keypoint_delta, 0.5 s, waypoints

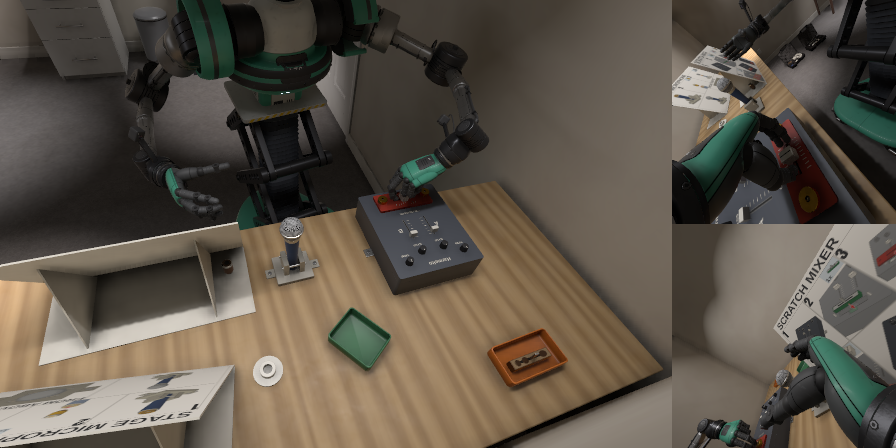R -208 531 554, 99 -16 3, 3 0 -100, 96, tips 15 -12 123, 21 106 124, 4 106 125, -13 107 122, -28 104 102. L 234 640 672, -5 100 1, 98 5 21, 36, tips 15 -21 124, 24 -72 125, 6 -73 126, -10 -40 61, -22 -40 55. Base. Camera 744, 6 76 65, 100 -8 0

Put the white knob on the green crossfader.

R500500500 L497458509520499488496499472t500509500i500490500m500491500r500500504l501501504 B500500501
